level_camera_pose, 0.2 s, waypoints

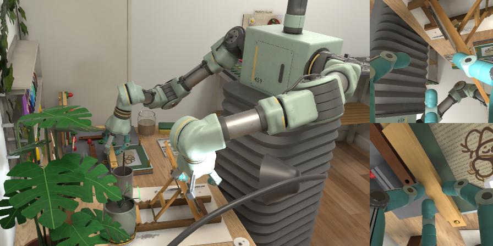R -234 696 1233, -27 96 -3, 72 18 -67, 20, tips 0 -17 145, 21 12 146, -13 3 145. L 70 528 850, 13 75 65, -91 36 -22, 61, tips 0 39 147, 33 -19 146, -33 -19 146. Base. Camera 763, 3 42 91, 100 -6 0
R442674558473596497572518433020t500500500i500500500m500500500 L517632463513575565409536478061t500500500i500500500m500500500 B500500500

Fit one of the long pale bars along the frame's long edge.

R441678558474596497572517433006t500500499i493497498m505501498 L517632463513574566409536478061m500499500
